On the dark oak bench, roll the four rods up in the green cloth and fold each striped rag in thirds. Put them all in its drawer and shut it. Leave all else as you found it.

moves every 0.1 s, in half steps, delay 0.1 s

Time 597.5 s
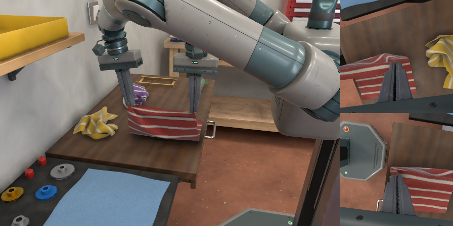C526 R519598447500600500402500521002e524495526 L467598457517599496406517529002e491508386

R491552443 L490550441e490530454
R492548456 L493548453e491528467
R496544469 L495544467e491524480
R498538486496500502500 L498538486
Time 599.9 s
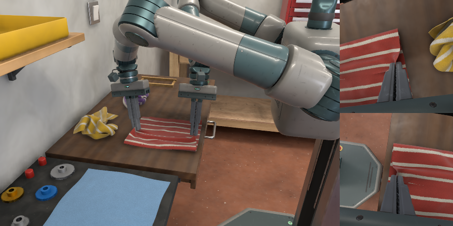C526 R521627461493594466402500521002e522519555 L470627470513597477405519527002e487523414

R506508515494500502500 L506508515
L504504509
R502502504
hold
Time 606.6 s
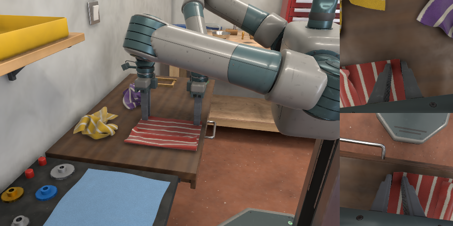C526 R526631489499600496480496402018e528514560 L476631499499600496521504598017e486535422

R501502497500500500495 L502502495500500500496
R500502496 L501502493
R500502494500500500497 L501504491500500500496
R501502491 L500504489
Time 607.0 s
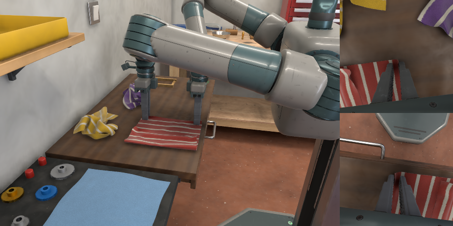C526 R526631489499600495480495402010e528514560 L476631499499600496521504598010e486535422

R500502489500500500497 L499504487499500498497
R499502487 L499504487
R500502489 L499504487
R501502491 L499504487
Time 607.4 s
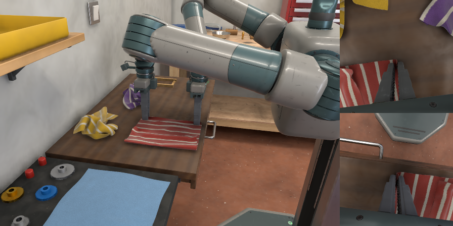C526 R526631487499600495480495402006e527514559 L475631497499600496521504598008e486535421

R501502493
L501504491
hold
hold
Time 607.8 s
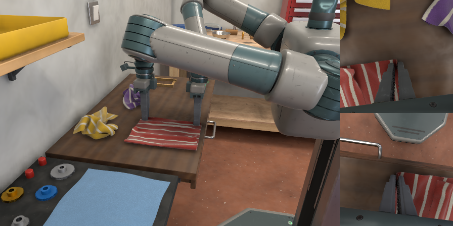C526 R526631487499600495480495402006e526514558 L475631497499600496521504598008e486535420

hold
hold
R501500497 L502502495
hold
R501498497 L502500495
hold
R504498498500500500495
R504498498 L501500497
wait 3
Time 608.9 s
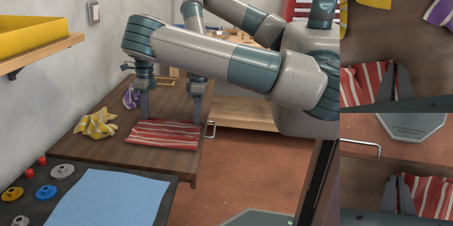C526 R526630487499600495480495402005e527514558 L475631496499600495521505598007e486535420

hold
hold
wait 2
R501496497 L500498496
R500494496 L502494495
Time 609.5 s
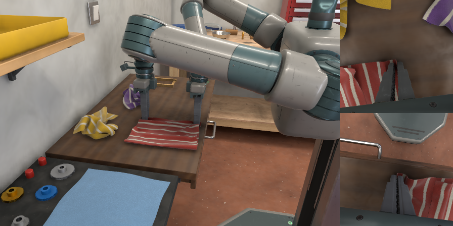C526 R526630487499600495480495402002e527514559 L475631496499600495521505598007e486535420

R500490494 L501490493
R501490493 L501488493501500502495
R501490493 L500488494
R500492496 L500490496
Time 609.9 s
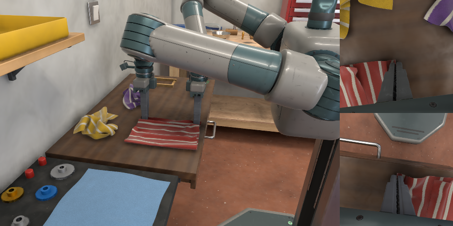C526 R526629486499600495480495402002e527513558 L475629496499600495521505598002e485534419

R500494496
hold
hold
hold
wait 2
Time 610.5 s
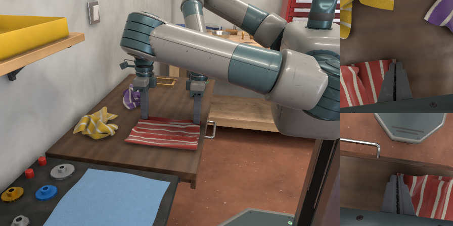C526 R526628486499600495480495402002e527512558 L475629495499600496521505598002e485533418

R501492493503500501500e496490486 L501492493502500499500e500496496
R499486487504500500500e494482476 L499486487504500498500
R499478481506500500500 L498478479506500498500
R498472475508500499500 L497472473506500500500
R496466469508500499500 L497466471508500499500
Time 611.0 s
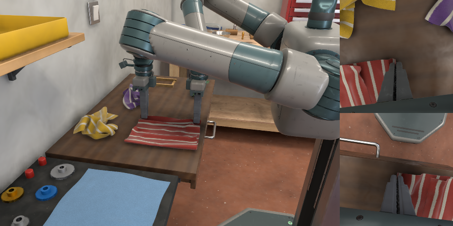C526 R525626484499600498480497402002e526509553 L475626493499600498521503598002e485531414

R494462466510500498500 L496460469510500498500
R495460463510500498500 L494458466510500498500
R494458461512500497500 L493456464512500497500
R494458459512500497500 L494458461512500497500
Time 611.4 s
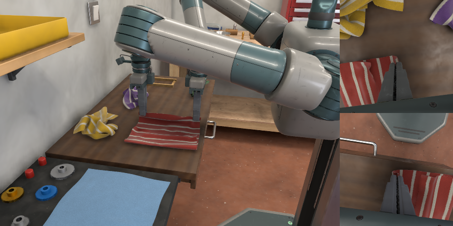C526 R524621479500600502480502402002e525505547 L474621489500600502521498598002e484528407

R493460457512500497500e493472436 L494460459512500497500
R494466459514500496500e492476434 L494464459512500497500
R494468459514500496500e492480434 L494468461514500496500
R494476461514500496500 L493476464514500496500
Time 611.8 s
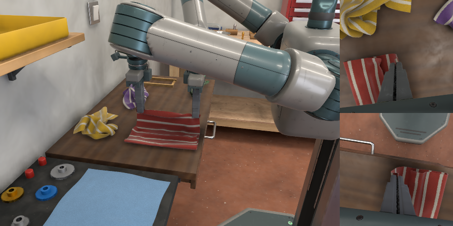C526 R523615472502600509480509403002e524499536 L472615483501600509521491597002e483526395

R495482463512500497500 L494482466514500496500e500504437
R494492466514500498500 L495492467514500496500
R494500470514500498500 L495498467514500496500
R495506467516500497500 L496506469516500496500
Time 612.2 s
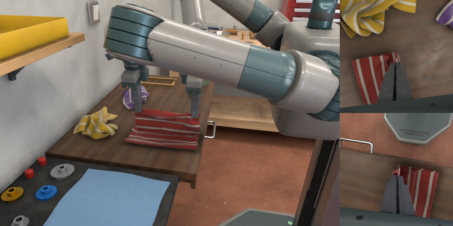C526 R522611466504598518480519404002e522498522 L471612476503598518521482596002e484526381

R496512469516500497500 L495510467517500495500
R496516469518500497500 L496516469518500497500
R496518469518500497500 L496518469518500497500
R497520471518500497500 L497520471518500497500
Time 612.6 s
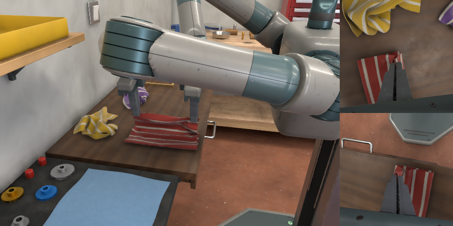C526 R520614460506596528480528406002e519501509 L470614471506596527520472594002e484532370

R497520471516500497500 L495520472518500497500
R495520474516500497500 L495520474516500496500
R496520476514500498500 L498518475514500496500
R496520476513500499500 L498518475514500496500
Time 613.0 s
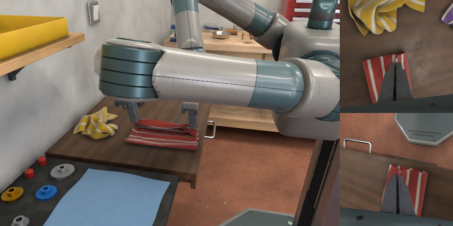C526 R519617455508593537481538409002e517505498 L469617466508593537520463591002e485538360

R499518477510500498500e487538453 L496518476512500497500
R499518477510500498500e484544461 L496518476512500497500
R497518477510500498500e482550467 L497518477510500498500
R497518477510498498500e482554467 L497518477510498498500
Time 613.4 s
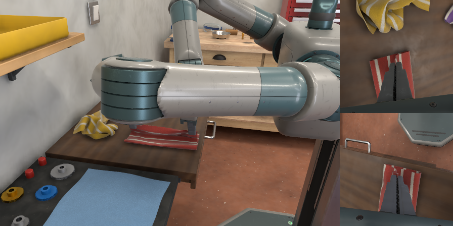C526 R519620451509590543481544412002e515511490 L468621462510590543519456588002e487544352

R497518477508498499500e484552468 L497518477508500499500
R497518477508500499500e486550471 L497516477508500499500
R498516479508500499500e487550473 L498516479508500499500
R499516481508500499500e486550478 L499516481508500499500
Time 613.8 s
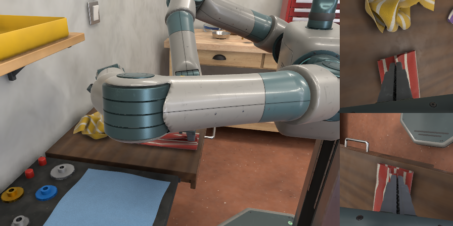C526 R518624447510587548482549415002e512519486 L467624458510587547518451586002e488548347

R499514483506500500500e488548481 L498514486506500500500
R499512487504500500500e489544485 L499510487506500500500
R501510491504500500500e491538493 L500508489
hold
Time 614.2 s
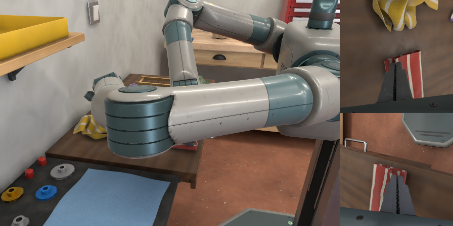C526 R517626445511585551483552416002e511525483 L466626455511586551518448584002e489550344

R501502497
hold
hold
hold
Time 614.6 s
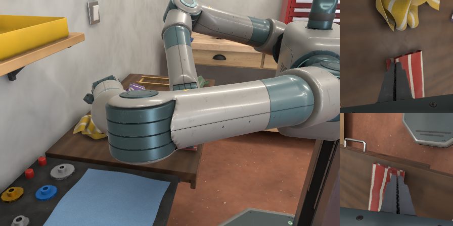C526 R517627444511585552483553417002e510528483 L466627454511585551518447583002e490551343

hold
hold
R503498503 L503498503
R502498506 L504498505
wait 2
R503498501
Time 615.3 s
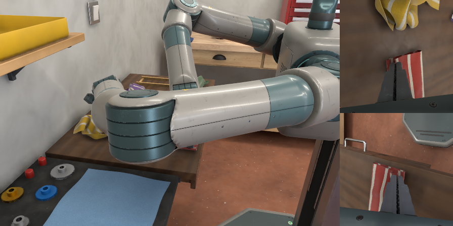C526 R517627444511585552483553417002e510527483 L466627455511585551518447583002e490551343

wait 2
R502498499498500501510 L502498499498500501510
R501498497496500500512 L501498497496500502512
R500496496492500501500 L500496496492500501500e496484510
R500496494488500503506 L500496494490500502506
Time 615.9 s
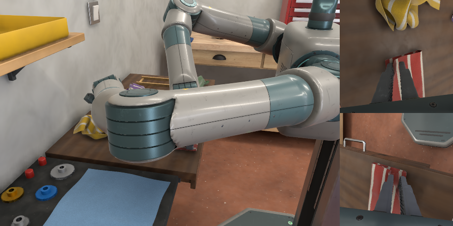C526 R517627444511586550482551416014e510527484 L466627454510586550518449584014e490550343

R501496493486500504500 L499494492486500504500
R501496491484500504500 L500496489484500504500
R498496486482500503500 L499496487482500503500
R499496481480500504500 L499496483480500504500
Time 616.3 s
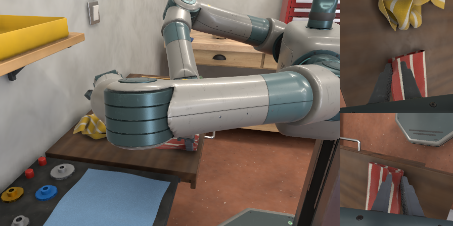C526 R517626442509589544482545413020e510526487 L466626453509589544519455587020e489547345

R499498481478500505500 L499496481478500505500
R499496483476500506500 L497494482476500506500
R500488489474500505500 L499490487474500506500
R500480496474500505506 L500480496472500505506
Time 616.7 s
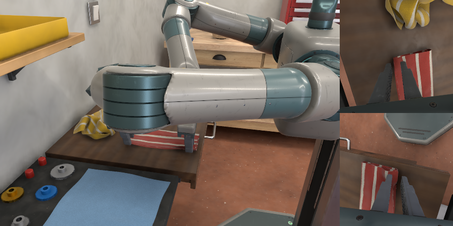C526 R516626439506595531481531407020e509525494 L465626449506595531520468593020e488541351

R502468499472500505500 L502468499472500505500e489446561
R503460501472500505500 L503458501472500505500
R503458501476500506500 L503458501474500506500
R503462501480500504500 L503462501479500507500
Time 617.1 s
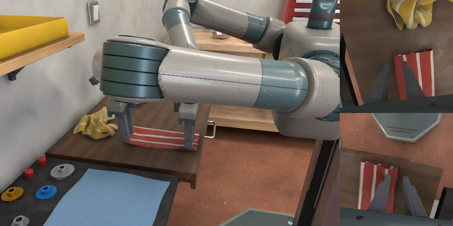C526 R516621439504598517480518404026e509522503 L465621449504598518521482596026e486534358

R503474501 L502474499
L502486499
hold
hold
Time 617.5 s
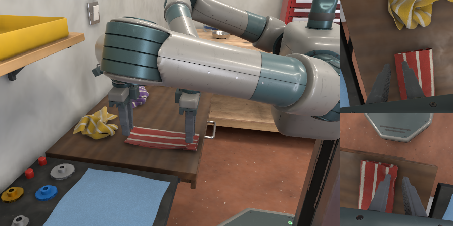C526 R516617439502599511480511403026e510519510 L465617449502599510521489597026e486528363

hold
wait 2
R500496515498500501500 L502496499
R499492533 L499494498
R495486554496500502500e509490563 L498492494
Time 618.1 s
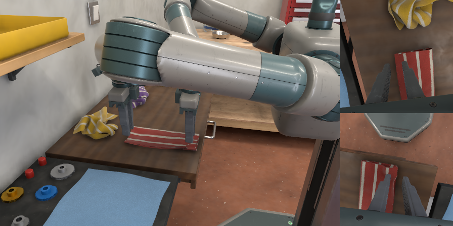C526 R516617439502599510480511403026e510519513 L465617449502599510521489597026e486528363

R493482572496500502500e514486581 L497492493
R493478587496500500500e520486598 L495490489
R493476596496500500500 L495488487
R490474604494500500500 L494488485
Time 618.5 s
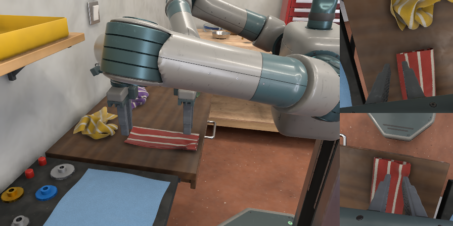C526 R514615449502600508480508402026e512517523 L464616448502599510521489597026e487528362

R487474608 L494488485
R484474607494500502500 L491486484
R480474602494500502500e548500614 L491486484
R476476593 L491486484
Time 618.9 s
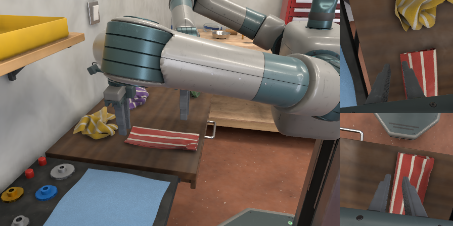C526 R511610469501600504480504402026e520516548 L463614445502599510521489597026e488528359

R472478583496500502500 L491486484
R467482566496500500500 L492486486
R461484551496500500500 L492488486
R454488535496500502500 L491490489499500498500
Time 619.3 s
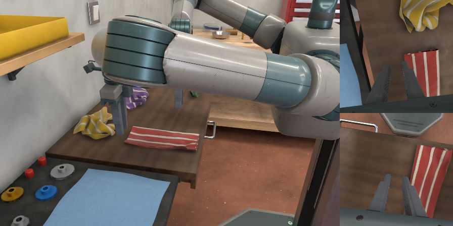C526 R506607482500600501480501402026e526517561 L461612442502599510521489597026e488527357

R447490522495498504500 L492492490
R435492516496496506500e502512510 L491494493
R426492516496494506500e498514505 L492494497
R418492517497490508500e496512500 L493496499501500502500
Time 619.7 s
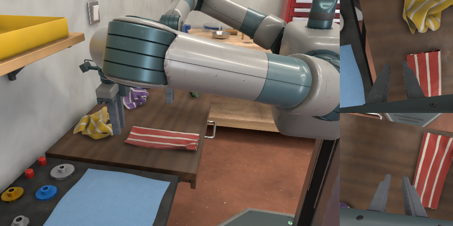C526 R498605486499600499481498402026e528519564 L459611441503599510521490597026e489527356

R412492518498488510500 L492496501500498504500
R406492518498486512500 L491498504500498506500
R403494517499484513500 L490498506501498508500
R401494518499484513500 L488500507502498510500
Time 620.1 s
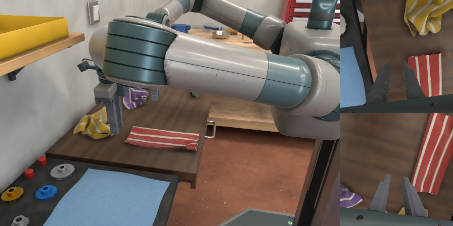C526 R484604488495600497487496401026e527521564 L458611441501599510520490597026e489527356

R401494518499484513500 L486500508503496512500
R403494517499484513500e483520485 L487500510504494514500
R405496516499482513500e482520484 L487500510504494516500
R409496515501482513500e481520480 L486502513505494517500
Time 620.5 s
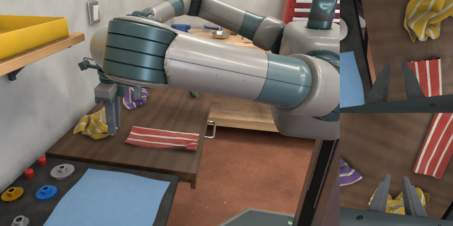C526 R467604491489599495497495400026e524525563 L455611442494599512519490598026e489527356

R417496513501484513500e480520478 L486502513504494520500
R426498509500486511500e483516479 L486502513504494520500
R433498506500486511500e482516477 L487502514506494519500
R440500501501486508500 L488502514506494519500e500494506
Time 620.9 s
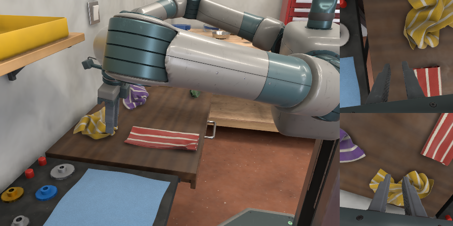C526 R451604493483598494508495400026e521528559 L452612444482597514516489598026e489526356

R446502495501488508500 L489502515505494517500
R447508483503488507500 L491502515505494517500
R448514474503488507500 L492502516506496515500
R448520463502488506500 L494504516505496513500
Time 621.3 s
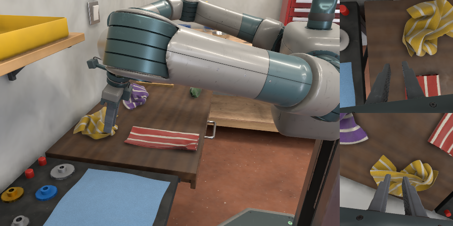C526 R441605492480598493516496401026e517531553 L450613447472595516514488598026e489525357

R447524457500488506500 L495504515505496513500
R449528450500488506500 L498506516505496511500
R452530447502488506500 L501508517505496511500
R455530445502490506500 L502510521504496509500
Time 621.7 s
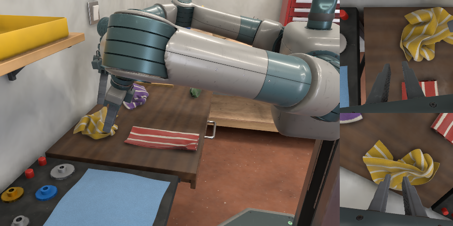C526 R433608486478597492522497402026e513534546 L449614449466592518513486598026e489525358

R458530446502490506500 L504514524504496509500
R461528449502490506500 L504516524503496507500
R466526456502492504500 L504516524503496507496
R471520462502494504500 L503514523
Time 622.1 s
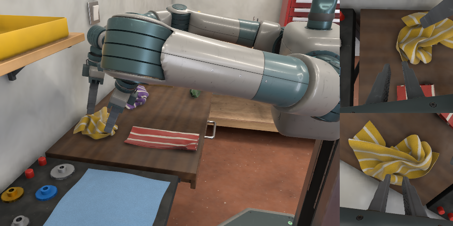C526 R426614477477597492528499404026e508540535 L449616452461590519511484598026e487527360

R479516470 L503510518500498506500
R488508481499496503500 L503506512
hold
hold
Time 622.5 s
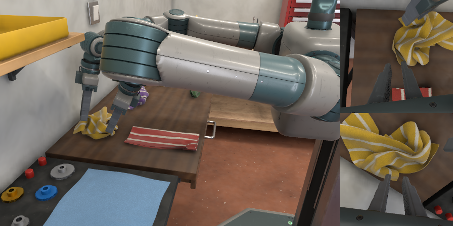C526 R421617471476597492531500405026e506543527 L449619455458589519510484598022e486529364

hold
hold
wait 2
R498504501502504499500 L501500502500498500500
R496510500503506497500 L500504504497494499500e495498519
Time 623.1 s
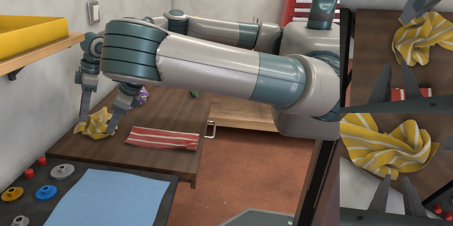C526 R421617471476597492531500405026e506543527 L449619456457589519510484598022e486529364

R490518498506510493500 L497508508496492500500
R486522497506512493500 L496510510495488498495
R485526495508514492500 L497512512493488499500
R485528495508514492500 L496514510493488499500
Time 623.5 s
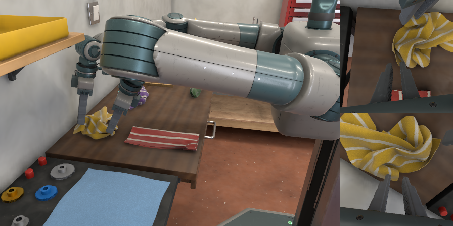C526 R418621470479598496525502403026e504546519 L448621457458589514504487599017e485529369

R486526497507512495500 L496516510494490500500
R489526500506510498500 L494516507496492500500
R494524500 L493518505
R496522502502502499500 L491518504
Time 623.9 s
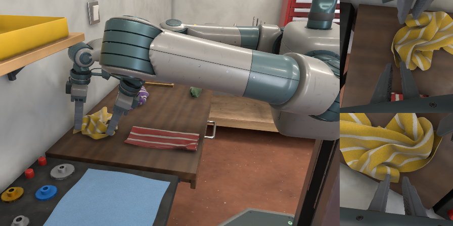C526 R416625470482598500520504402026e504550511 L447623458457590509500489599017e484530373

R499522503 L491520504
R499522503 L491522504
R501518502 L493520503
R501512502 L494514502
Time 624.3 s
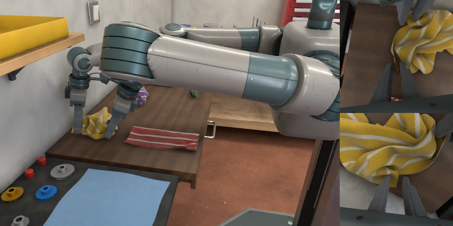C526 R415630470483598501519504402026e503553507 L445628459458590509499490599017e483533375

hold
hold
L501500502
hold
R504502500500500500496
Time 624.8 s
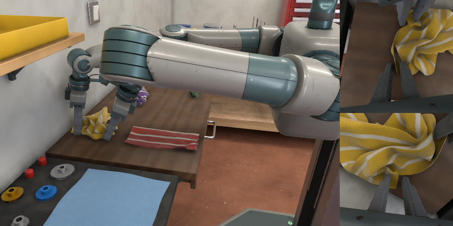C526 R415630470482598501519505402026e503554507 L444629459457590509499490599017e482534375

hold
R504502500498500501496 L503498501500500500496
hold
R503502503498500501495 L502498499500500500495
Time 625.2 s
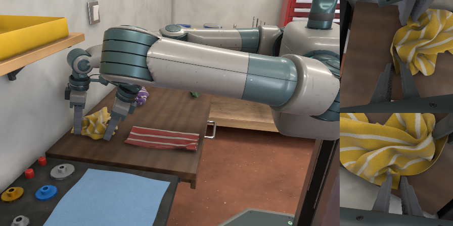C526 R415630470482598501519505402018e503554507 L444629459457590509499490599013e482534375

R502502506
R503502507500500500496 L500498500500500500497
R502502510
R503502512500500500497
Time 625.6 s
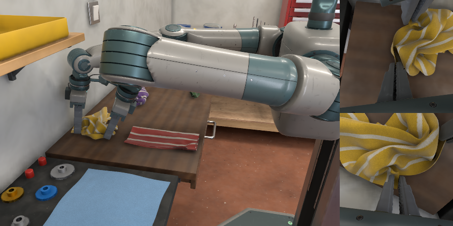C526 R415630471482598501519505402011e503554507 L444629459457590509499490599002e482534375

R503502512
R503502512
hold
L503498501
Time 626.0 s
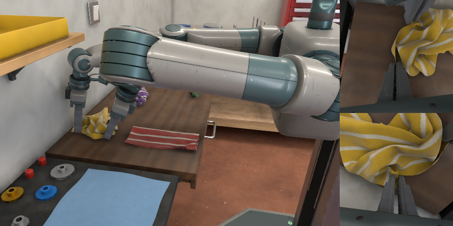C526 R414630472482598501519505402008e503554508 L444629459457590509499490599002e482534375

R504500505
hold
R504498505
R503496503
R503492503
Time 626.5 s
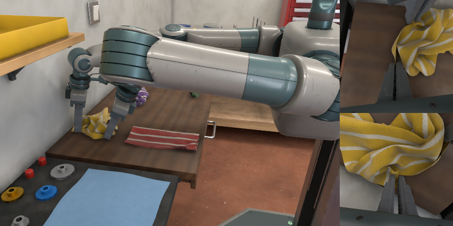C526 R414630473482598501519505402008e503554509 L444629459457590509499490599002e482534375

R505490502
R504490500500500500495 L503498501
hold
R504494500
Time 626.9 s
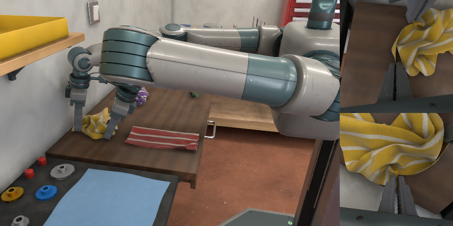C526 R414629473482598501519505402002e503553509 L444629459457590509499490599002e482534375

hold
hold
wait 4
R505498502
hold
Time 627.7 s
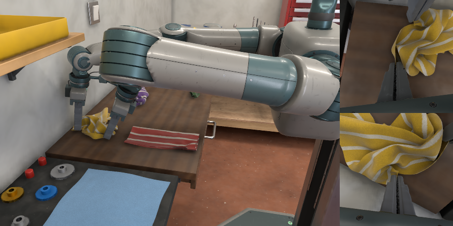C526 R415629473482598501519505402002e503553509 L444629459457590509499490599002e482534375

hold
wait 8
R505496502
R508490508498504501500 L503490497498502501500e502490504
R510480513498506501500 L506480493497506497500
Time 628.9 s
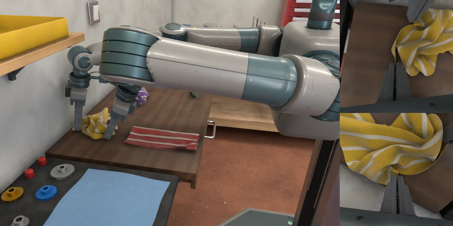C526 R415628473482598501519505402002e503552510 L444629459457590509499490599002e482533375

R514468522497510503500 L510468487494510496500
R518458527495512504500 L512458482491514495500
R521450535495516504500 L512452477491518493500
R524444537494518502500 L511446476490522491500
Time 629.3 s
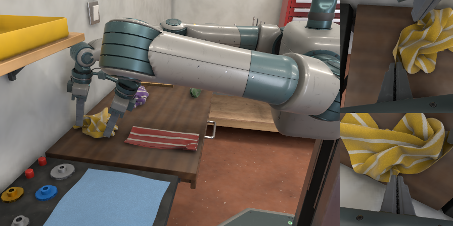C526 R416624476480598501513503401002e504547519 L445624456460591508505493600002e484528373

R525442539494520500500 L511442476489522489500
R525440539494520500500 L511440476487524490500
R524442537494522500500 L511440480487524490500e513466486
R525440535494522502500 L510442483488526492500e513468490
